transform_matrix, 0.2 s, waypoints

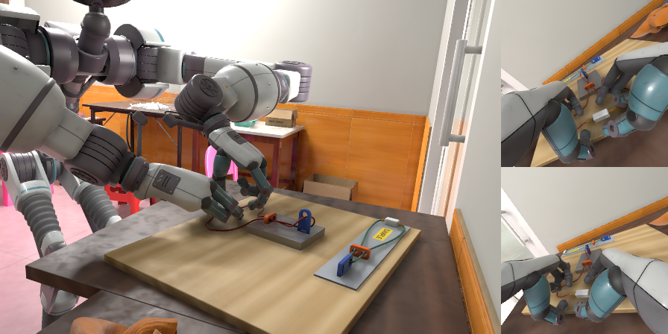R 732 -46 811, -1 82 -57, 100 1 0, 27, tips 21 27 153, 22 95 155, 9 54 92. L 730 15 798, 10 1 -100, -97 -20 -10, 20, tips 24 -30 133, 26 -86 135, 9 -54 93. Base. Camera 1256 -577 1078, -63 74 -24, 75 66 6
right matrix: -0.012 1.000 -0.010 0.732 0.565 0.015 0.825 -0.046 0.825 0.005 -0.565 0.811; gripper: 0.027; thumb: 0.021 0.027 0.153; index: 0.022 0.095 0.155; middle: 0.009 0.054 0.092
left matrix: 0.201 -0.975 0.096 0.730 -0.980 -0.200 0.015 0.015 0.005 -0.097 -0.995 0.798; gripper: 0.020; thumb: 0.024 -0.030 0.133; index: 0.026 -0.086 0.135; middle: 0.009 -0.054 0.093
base: 0.000 0.000 0.000

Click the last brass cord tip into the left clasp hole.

right matrix: -0.009 1.000 -0.011 0.733 0.566 0.014 0.824 -0.049 0.824 0.001 -0.566 0.827; gripper: 0.024; index: 0.022 0.089 0.155
left matrix: 0.201 -0.975 0.096 0.729 -0.980 -0.201 0.009 0.020 0.011 -0.095 -0.995 0.816
